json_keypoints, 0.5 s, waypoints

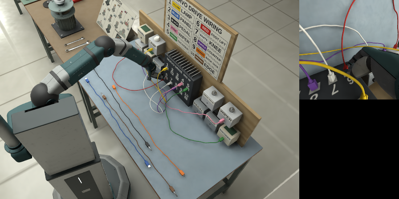R 259 -659 868, -30 -76 -58, 67 26 -69, 2, tips 14 35 125, 17 59 126, 7 45 63. Base. Camera -750 -156 2158, 55 -23 -80, -38 -93 0
{"arm": {"points": [295.6, -568.5, 937.1, 251.7, -662.0, 875.1, 266.4, -656.4, 860.0], "thumb": [13.9, 35.2, 124.7], "index": [16.6, 59.3, 126.0], "middle": [6.7, 44.7, 62.6]}, "base": [0.0, 0.0, 0.000]}

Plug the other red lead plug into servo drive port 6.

{"arm": {"points": [299.9, -583.9, 936.3, 256.9, -677.4, 873.8, 270.4, -672.3, 859.9], "thumb": [17.2, 64.9, 111.9], "index": [21.0, 29.7, 111.8], "middle": [6.6, 44.5, 63.5]}}
